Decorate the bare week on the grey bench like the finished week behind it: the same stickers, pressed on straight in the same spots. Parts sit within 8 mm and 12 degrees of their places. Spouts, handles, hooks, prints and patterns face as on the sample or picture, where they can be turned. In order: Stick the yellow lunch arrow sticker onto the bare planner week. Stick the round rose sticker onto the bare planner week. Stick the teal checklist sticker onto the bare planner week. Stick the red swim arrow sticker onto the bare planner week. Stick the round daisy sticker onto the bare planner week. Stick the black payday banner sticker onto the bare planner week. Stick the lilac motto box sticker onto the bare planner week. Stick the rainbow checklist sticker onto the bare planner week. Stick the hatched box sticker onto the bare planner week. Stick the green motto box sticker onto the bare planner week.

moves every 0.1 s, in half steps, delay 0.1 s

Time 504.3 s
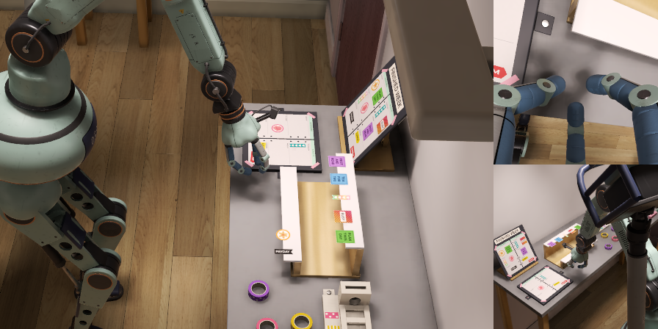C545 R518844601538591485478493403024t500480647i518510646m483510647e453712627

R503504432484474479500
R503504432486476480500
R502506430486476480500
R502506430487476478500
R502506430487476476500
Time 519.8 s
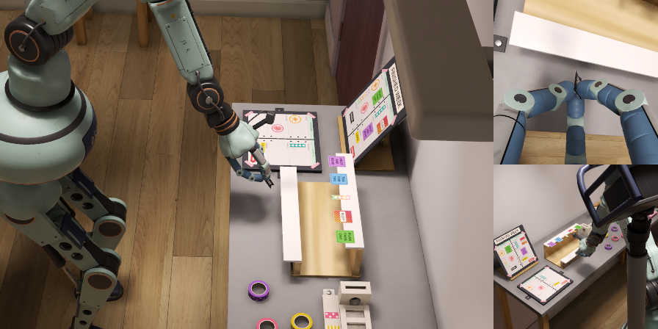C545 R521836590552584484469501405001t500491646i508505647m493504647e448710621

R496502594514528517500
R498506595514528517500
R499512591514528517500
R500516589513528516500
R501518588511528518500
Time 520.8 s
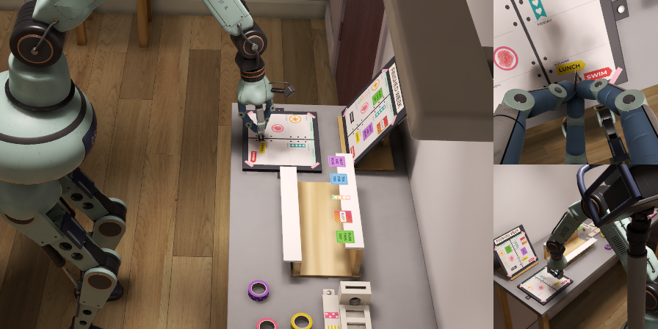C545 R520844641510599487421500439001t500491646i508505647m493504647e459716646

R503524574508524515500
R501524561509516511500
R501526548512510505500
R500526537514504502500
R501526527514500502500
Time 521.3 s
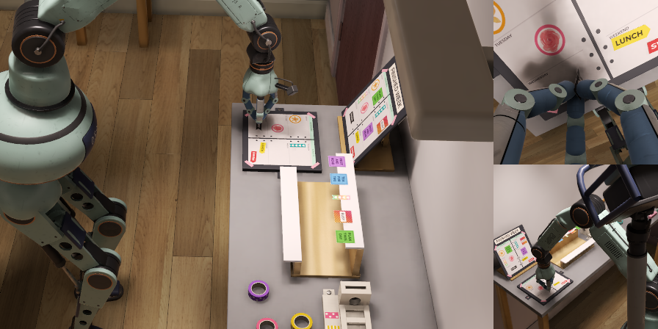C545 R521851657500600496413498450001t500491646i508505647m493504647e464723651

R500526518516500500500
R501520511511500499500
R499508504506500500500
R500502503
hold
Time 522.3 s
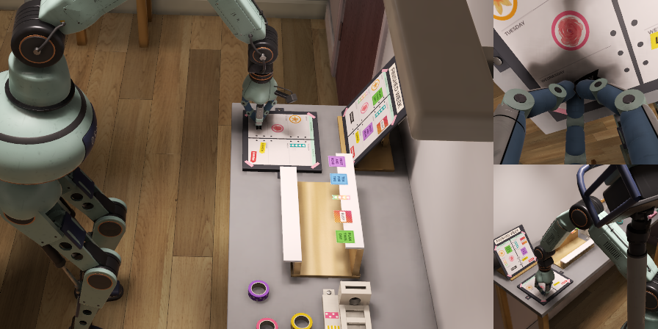C545 R520855660500599510415505447001t500491646i508504646m493503647e466725649

R498514496523496501500t500501500i498500500m502500499
R500512500517496501500t500501500i501501501m500502500
R499510502512496502500t500499500i502502501m499503500
Rt500497500i504503502m497504500
R497510503503496500500t500496500i505503502m496504500
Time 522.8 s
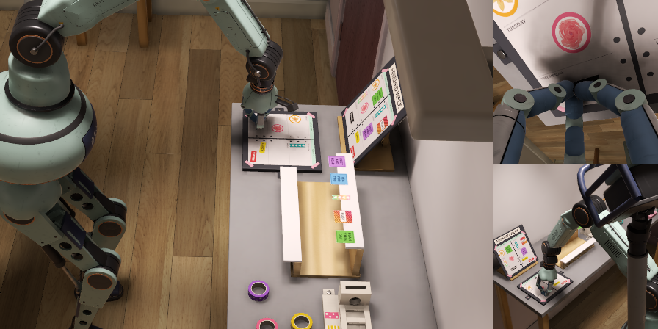C545 R521856659499597526417513445001t500490646i507504645m492503646e468727643

R497508503502492501500t500496501i506504503m496505501
R497508503499492502500t500496501i507505504
R497508503499494502500t500494502i509506505m494507502
R499508504499494502500t500493502i510507505
R499508504497492500500i511508505
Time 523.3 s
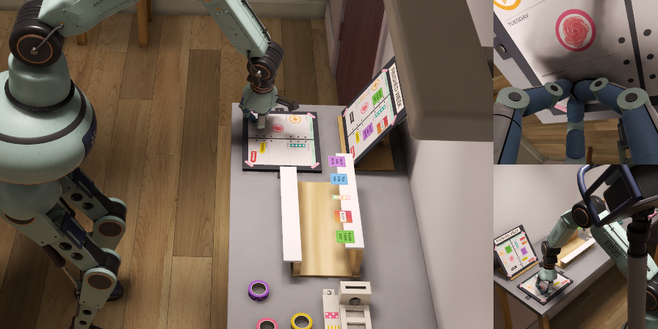C545 R520856659497597525420513441007t500487646i508503644m488507646e468728643

R499508504497492500500t500495501i511509505
R500508503497494500500t500493501i514511506m496503501
R497508503497492500500t500493501i515512506
R496506505498490499500t500490501i518515506m493504501
R496508507497490500500t500497500i520515506m494504501
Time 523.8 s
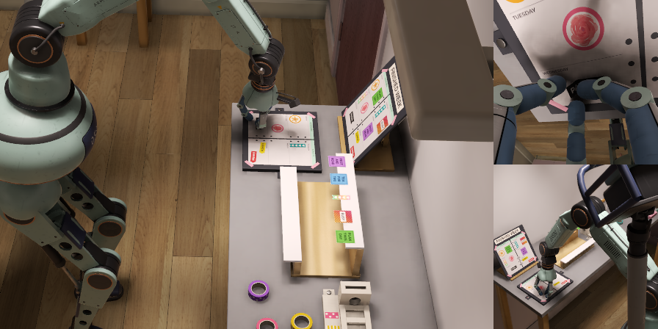C545 R520856660496597523426512434020t500478647i511505644m483511647e468728645

R496508507496492499500t500499499i522517506m496502500
R496508507496496499500t500501499i522516506m499500499
R495508506496500499500i522516506
R497510503497500500500i521515507m501499500
Ri521515506
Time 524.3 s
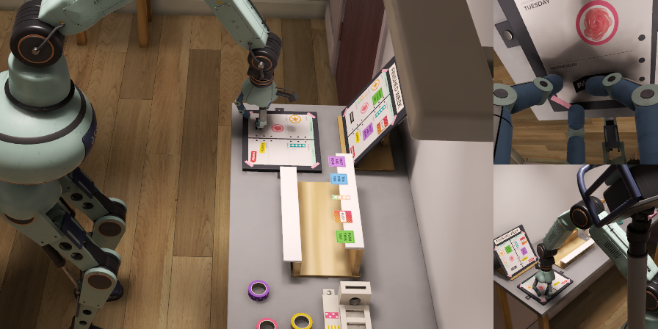C545 R519856662496598519428511431028t500477646i518510644m480512646e468727647

Ri521515507
Ri521515507
R498508499i521515507
R500494494498498499500i522515507
R503476490497494495500t500503500i511508506m502498500
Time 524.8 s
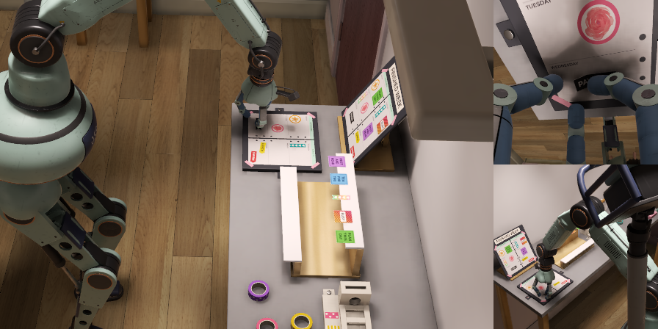C545 R519855662496598519429510431029t500477646i520512646m481512647e468727647

R513470479495488488500t500501500i500499500m502498499
R517472470490480481500t500502500i488491496m503498499
R521476466487476476500i488492496m503498499
R521478463485476474500i496497498m501500500
R522480458485476474500t500502499i497498498m502499499
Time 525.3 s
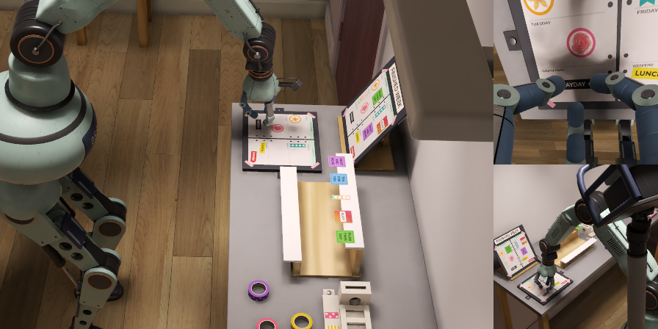C545 R524848654512599509445514418024t500480646i519512646m484509646e462719646

R524482457485476474500t500501500i499499500m501500500
R524484457484476476500t500501500i498498500m501499500
R522484458483476477500
R522484456483476477500t500499501m498501501
R523484454483476477500i500500501
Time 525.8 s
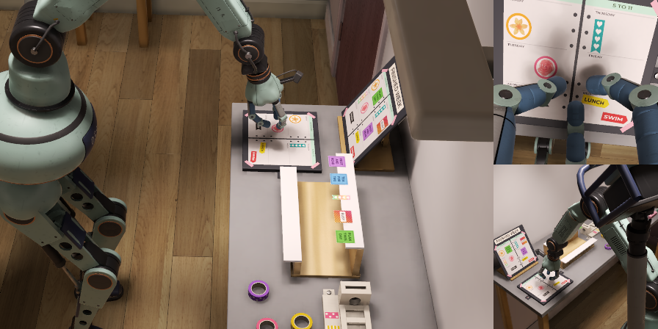C545 R530843643531595500466512407021t500481646i517510646m485509646e458716643

R523484454483476477500
R525484453483474477500
R526484451483476477500
R524484450484476479500
R524484450483476477500
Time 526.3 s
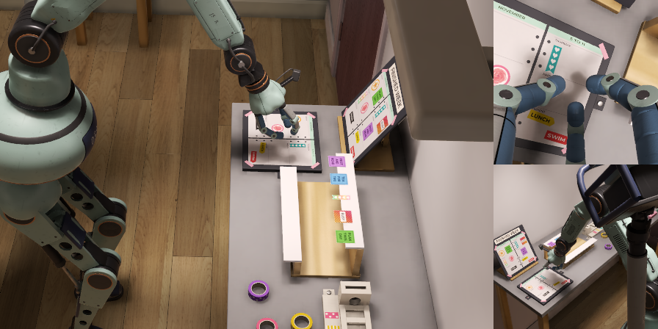C545 R538838629553585495492499400024t500480647i518510647m483510647e456714638

R526482448481476476500
R526484448481478479500
R526484448481478479500
R526486448480476478500
R526488448481476476500
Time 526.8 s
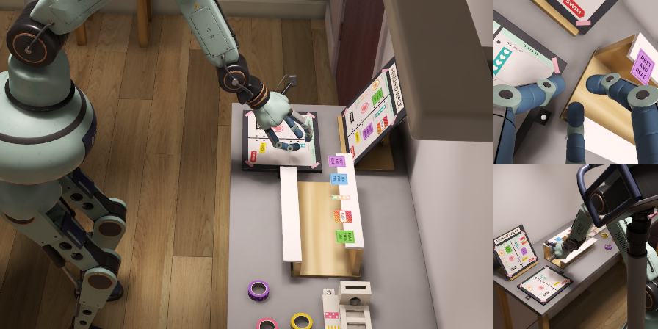C545 R546833614570571495513480403024t500480647i518510647m483510647e457716630

R524494447481478476500
R523500446480478478500
R521506447483480480500
R520512452484482481500
R512512471491490489500
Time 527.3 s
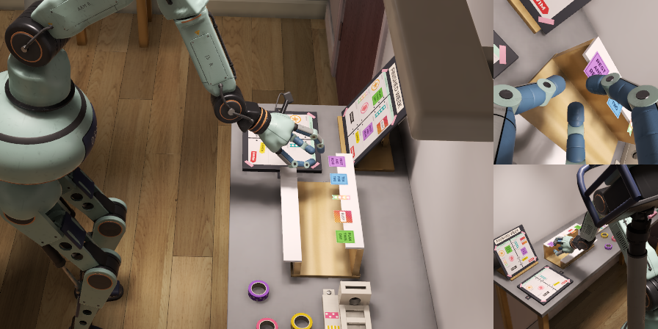C545 R552833602582557499525462411024t500480647i518510647m483510647e460721622

R503504490495496496500
hold
hold
R513506500501502496500
R527510499501502493500t500506500i495497500m504498500
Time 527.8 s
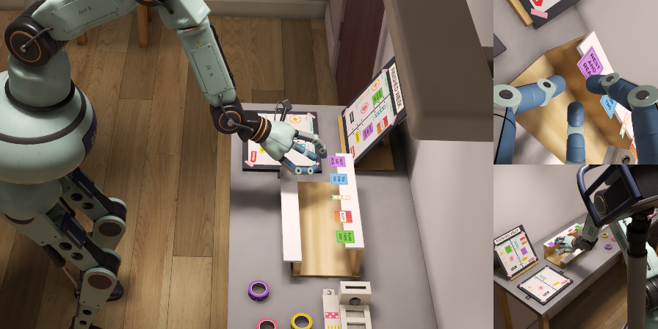C545 R554834599585553499525458413024t500480647i518510647m483510647e462725618

R531508500
R526504501t500506500i494497500m504497500
R516502500t500506500i494497500m505497500
R510498501t500506500i494497500
Rt500506500i494497500m505497500
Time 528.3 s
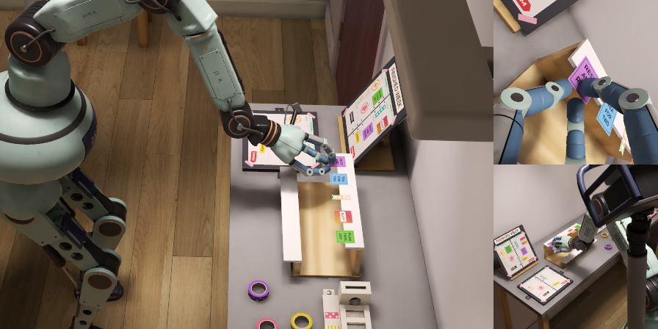C545 R559835599586551499524458413009t500488647i511506647m488507647e465729618

Rt500501499i499499499m505497500
Rm505497500
Rt500502499i498498498
Rt500506498i493495497m504498497
hold
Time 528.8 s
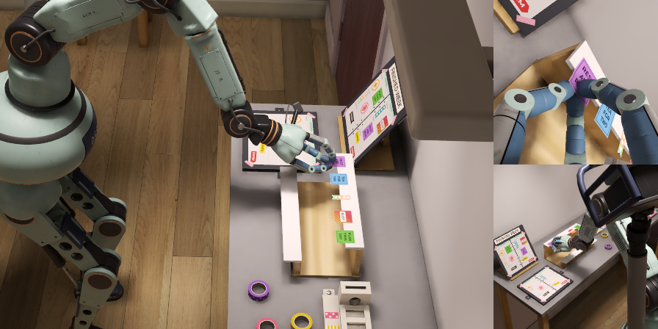C545 R560835599586551499524458413002t500491647i509505647m493503648e465729619

R500498500i493496497
R498486499500500506500
R496470502499500510500
R484452515494504513500
R470446535489508519500
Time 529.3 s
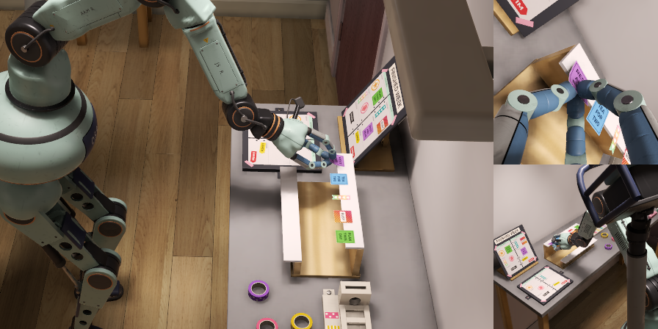C545 R558829600582557497526458413000t500493646i508505647m493504646e461722621

R459466557488508527500
R452496575491504532500
R455528575496502536500
R459550567499500538500
R462562560503498539500
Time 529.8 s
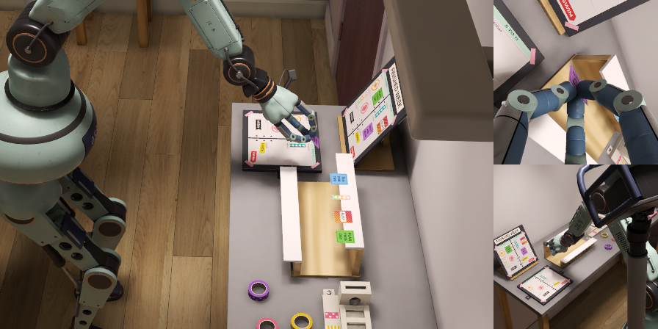C545 R547829616565575490534460415000t500493646i508505647m493504646e455713632

R465566557506498539500
R466566552509498536500
R467562551511498536500
R472552536511498536500
R476540519509498536500
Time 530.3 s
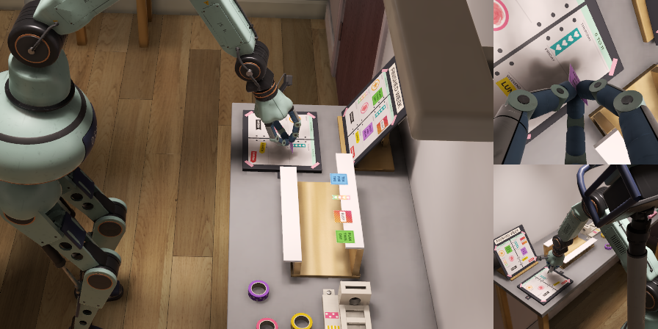C545 R536848631532595498547483413000t500493646i508505647m493504646e463721638

R479530506504498538500
R482524500502500538500
R488522498499500536500
R493518499500500531500
R496510499500500518500
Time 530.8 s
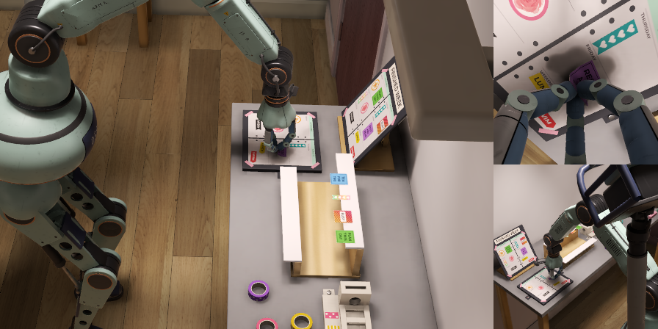C545 R531854632500600501550501413000t500493646i508505647m493504646e470731638

hold
hold
hold
R502502501499494507500
R503504500498486514500
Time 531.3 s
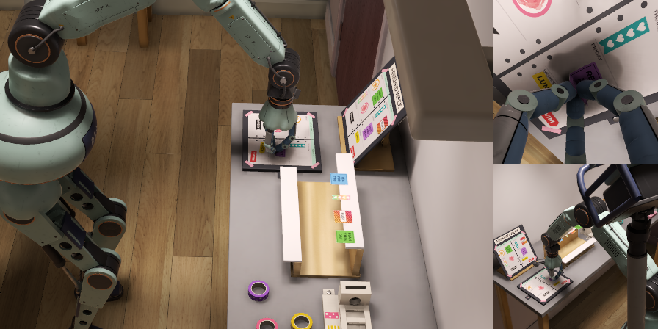C545 R531855632496600501551502414000t500493646i508505647m493504646e471732637

R507510501499488520500
R507514501499494523500t500503499i496497498
R503514500497496521500t500501500i499499500m501500500
R500512500497494516500t500499500i502501501m499501500
R497514500498496512500t500498500i503502501
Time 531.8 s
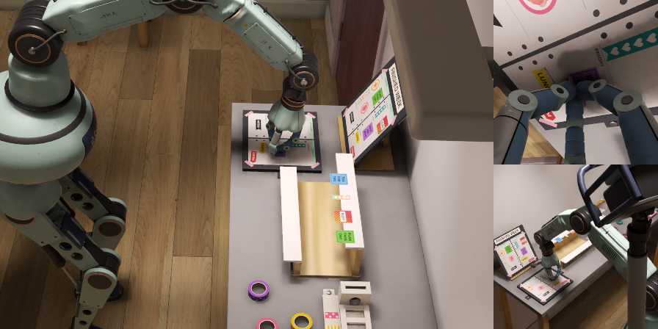C545 R532856632478597498557511419000t500492647i507504646m492503647e477743638

R497514500499498507500t500499500i502501501m500501500
R496512499499494504500t500497500i504502501m499502500
R496512499500492503500t500496500i505503502m498503500
R496512499500494500500t500495500i506504502m497503500
R496510499501494498500t500492501i509505503m495505501
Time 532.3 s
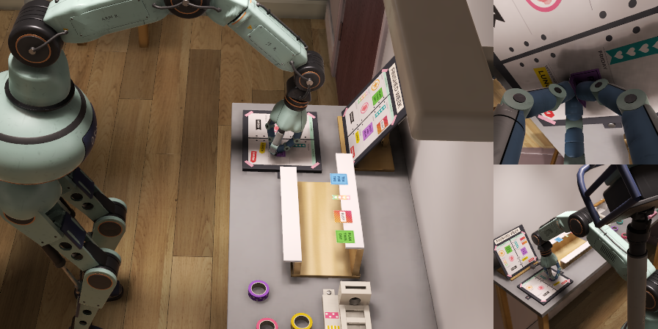C545 R531856632475597496561513421002t500491645i507504644m491503645e477745639

R496508499501492498500t500492502i509506504m495506502
R496508499501492498500t500491503i510506505m494507503
R496508499501494498500t500491503i510507506m494509503
R496508499500494500500t500488503i513508506m492511503
R496508499498492499500t500495501i514509506m496505501
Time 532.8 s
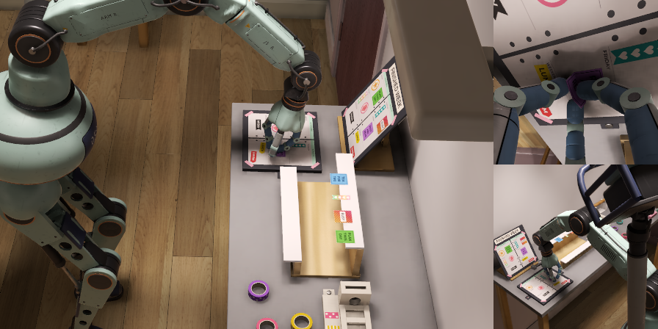C545 R531856632477597496565512425013t500482647i509505644m486508647e477743639

R494508498500490497500i518511506m494504501
R493508496503492497500t500501499i519512506m496502500
R493508496503494497500t500499499i521513505m497500499
R493510496501496496500i522514505m499499499
R493510496i521514506
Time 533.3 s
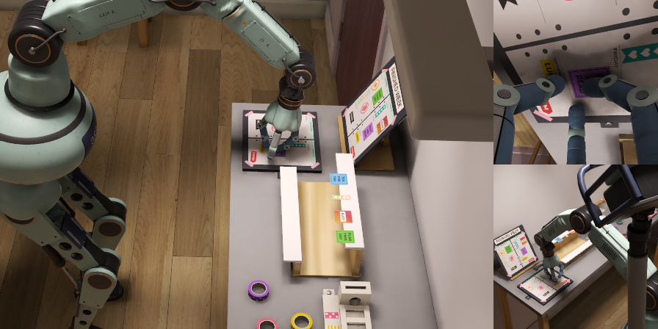C545 R529856631481598495571510430025t500478647i516509643m480512647e475739639

Rt500499500i521514507
R498510499500500500500i520513507
R500510500i520513507
Ri520514507
R503508500500500500500i521514507
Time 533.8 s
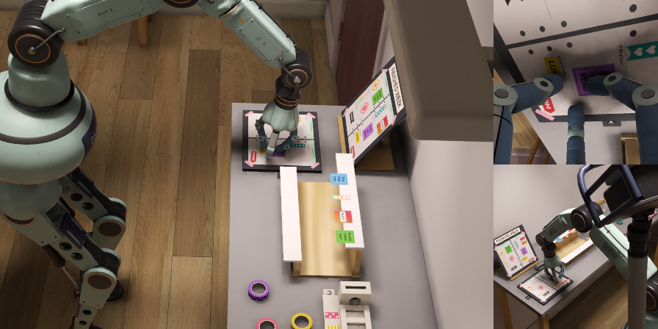C545 R528856631482598495571509431028t500478647i518510644m480512647e474738639

R505490497500500497500
R506472492497502492500t500503500i509506505m503498500
R516464482491502482500t500503499i496497498m504498498
R521460473489502472500t500503499i485491495m504497499
R524462465489504467500t500503499i488492495m503498499
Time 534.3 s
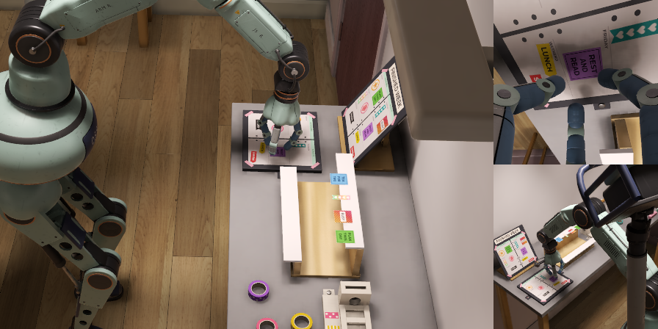C545 R531849628492599491571500430030t500480646i525515648m483510646e471733639

R528466461491504464500t500500501i497498499m499500501
R529468459491504464500t500502500i498498499m502499500
R529466457494504464500t500499500i500500501m500500501
R529468457497504463500t500499501m499501501
R528470455497504463500t500498501
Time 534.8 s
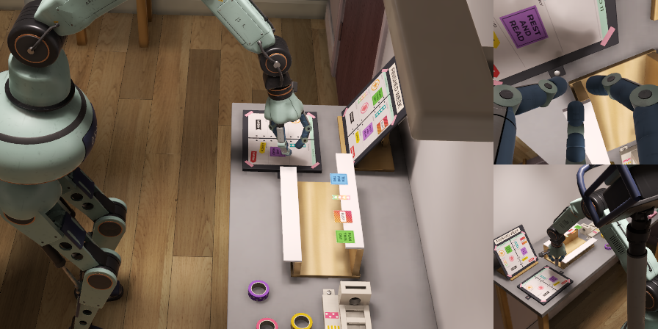C545 R541839616527595483562469428022t500481646i518510646m484509646e462720635

R527472452500504463500
R527474450503504463500
R522480443504504464500
R520486436507504464500
R517492431510504464500
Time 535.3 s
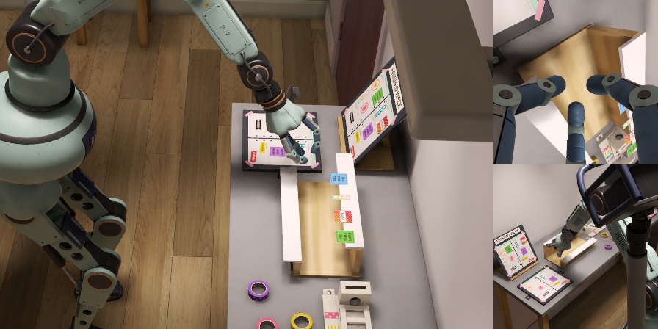C545 R547833603554582483547454425024t500480647i518510646m483510647e458717630

R515498426511502465500
R510504424514502468500
R507508424517502467500
R507508424517502467500
R505508426517500467500
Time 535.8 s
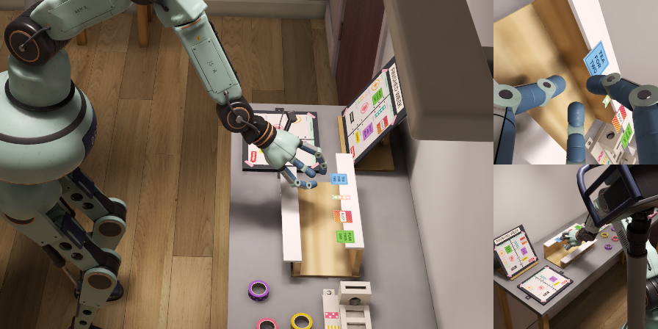C545 R551833583577563491530452418024t500480647i518510646m483510647e459722616

R505508436517498470500
R504508449515496476500
R503504471507498485500
hold
R500498500
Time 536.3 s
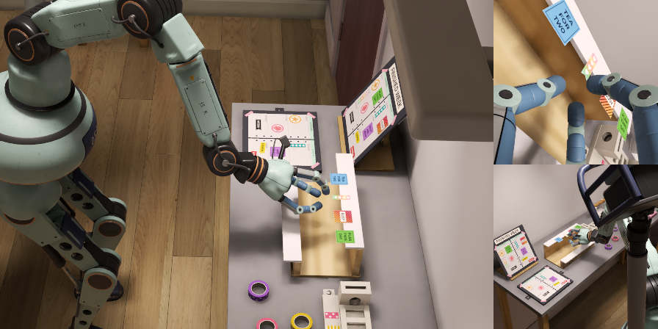C545 R553834570588547499522456413024t500480647i518510646m483510647e460733602

hold
R501502498
R513504500500500497500
R526506501501500493500t500506500i496498500m504497500
R530508502
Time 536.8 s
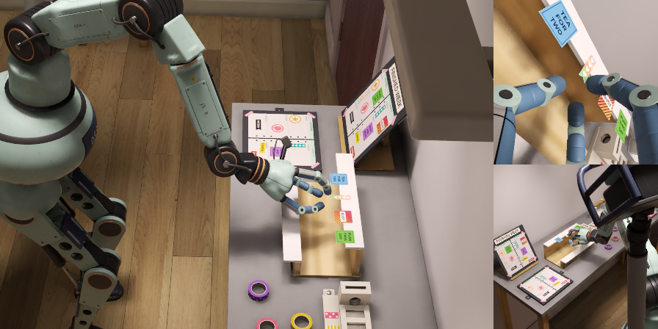C545 R555834570590544499521456413022t500481647i517510647m484510647e461735601

R526506501t500506500i496498500m505497500
R518500500t500506500i496497500m505497500
Rt500506500i496497500m505497500
R503498500t500506500i496497500m505497500
Rt500506500i495498500m505497500
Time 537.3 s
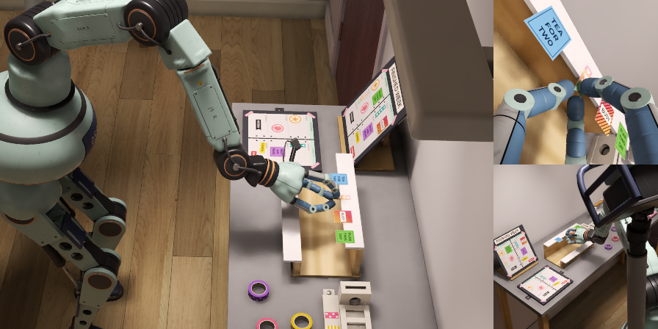C545 R559835570590544499521456413005t500491647i511506647m491505647e463737602

Ri495498500m505497500
Rt500502499i498499499m503498499
Rt500503498i497498498m503498497
Rm503498497
R500498500t500503498
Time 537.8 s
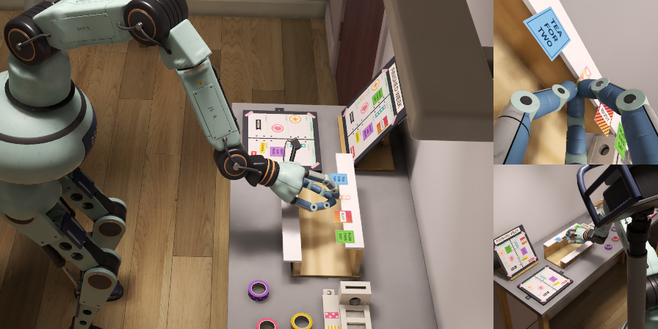C545 R560835570590544499520456413001t500493647i509505647m493504647e463737602

R498486499499500504500
R496470502499500510500
R486452520500504513500
R478444539500508516500
R476458569501508517500
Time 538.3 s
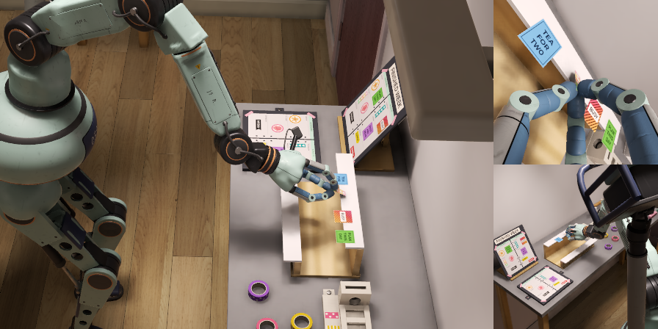C545 R557827572587550497522457412001t500493647i509505647m493504647e460730605

R478480594502504520500
R481494605502502520500
R481498605502500520500
R480502607502500520500
R480504607502498520500
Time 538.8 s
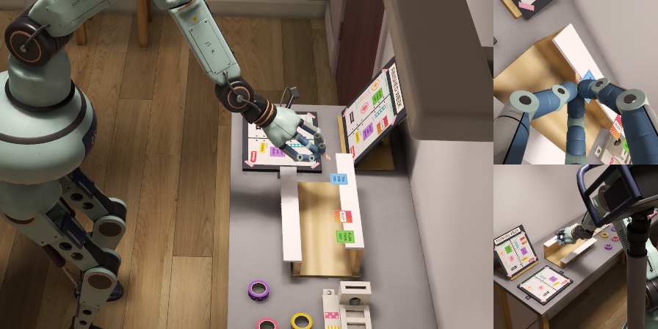C545 R551824601575566495527463411001t500493647i509505647m493504647e454714624

R481514605503498521500
R480524604502498523500
R480534601502496523500
R478540600501496524500
R477544598501496524500
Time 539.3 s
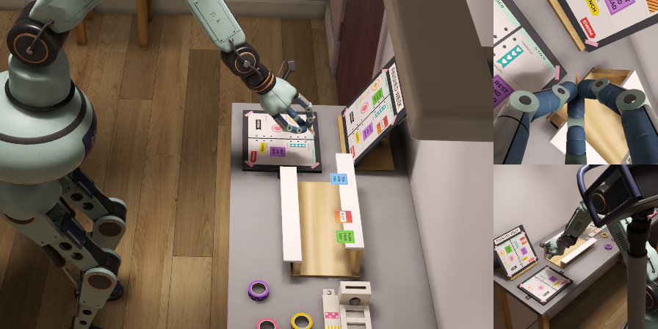C545 R546830626562579498535470411001t500493647i509505647m493504647e454712635

R478544597501496524500
R477544598501496524500
R477546598500496521500
R477544598500496521500
R476544590499496523500
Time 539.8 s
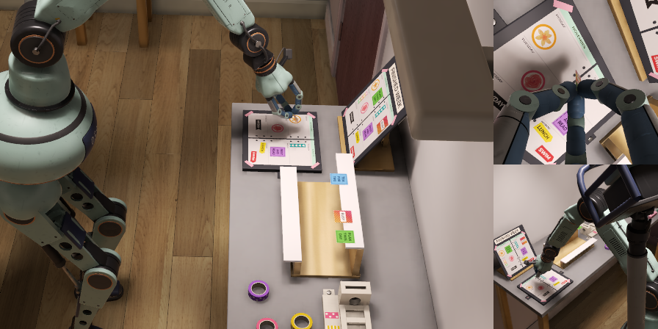C545 R539843655541591499544479413001t500493647i509505647m493504647e460718650

R478538563499496528500
R478534532500498534500
R480528514500500537500
R483526504500500537500
R487524500501500535500
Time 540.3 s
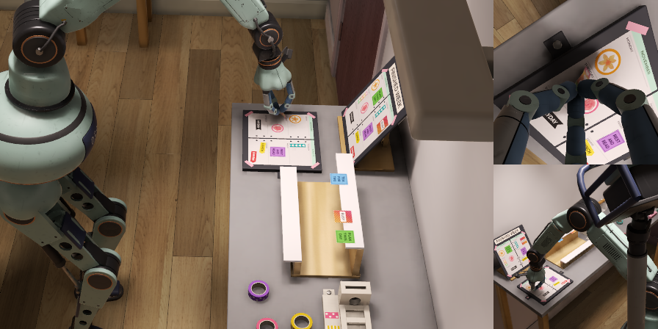C545 R533851665515599499549492413001t500493647i509505647m493504647e465724655

R490520499501500533500
R496510499502500520500
R498504499
hold
hold
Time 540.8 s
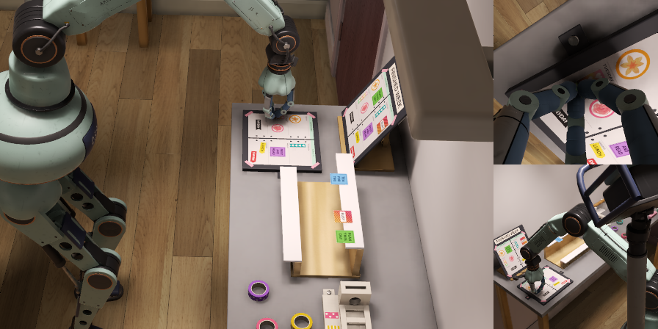C545 R530855665496600501550502414001t500493647i509505647m493504647e471733654

R501502498499492504500
R501504498498486512500
R504508498499490520500
R507512501498494524500t500502499i498499499m502498499
R503512500497494521500t500501500i499500500m501500500
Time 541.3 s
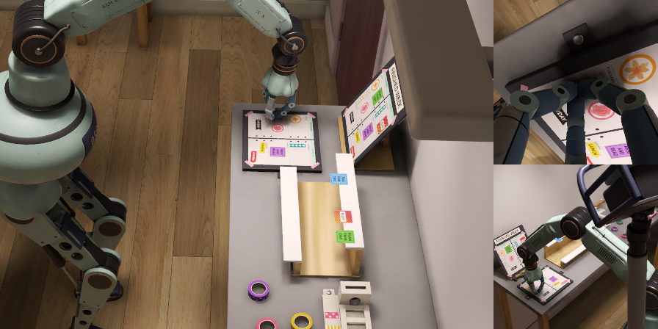C545 R531855665486599499556507417001t500493647i509505646m493504647e473737655

R500512500497496516500t500499500i502501501m499501500
R498512499498496512500t500497500i503502501m498502500
R497512500499496507500t500499500i502501501m499501500
R496510499499496504500t500497500i504503501m498502500
R494510498499494502500t500496500i506504502m497503500
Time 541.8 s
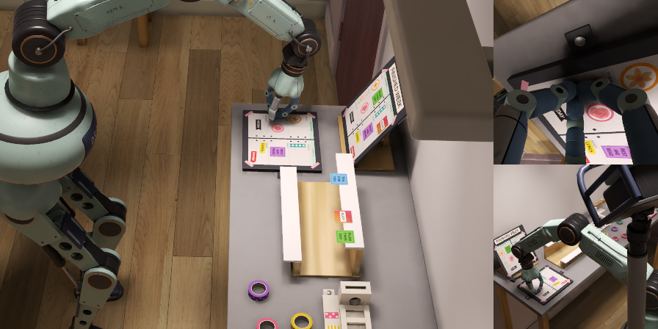C545 R531856665475597497559513420001t500492646i508505645m492504646e477745656

R496510499500492500500t500495501i507504503m497503501
R496508499501494498500t500492501i509506503m495505501
R496508499501494498500t500491501i510506504m495505501
R496506499500492500500t500491501i511507505
R496506502498492499500t500493502i511509506m496503502
